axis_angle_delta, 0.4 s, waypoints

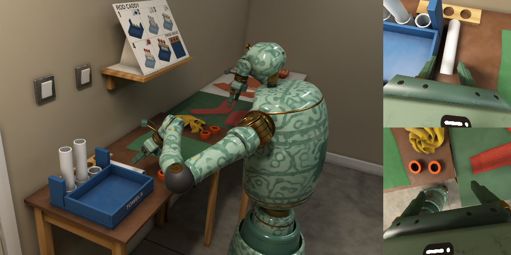R 358 -338 175, 19 1 -98, 1 -100 -1, 110. L 519 293 94, 62 14 -77, 2 -99 -16, 53. Base. Camera -149 1322 805, 37 -83 -42, -90 -43 7

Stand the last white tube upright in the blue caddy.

right position: 0.0 0.0 0.0
left position: 3.7 0.2 -1.7; gripper: 5.2
base: 0.0 0.0 0.0
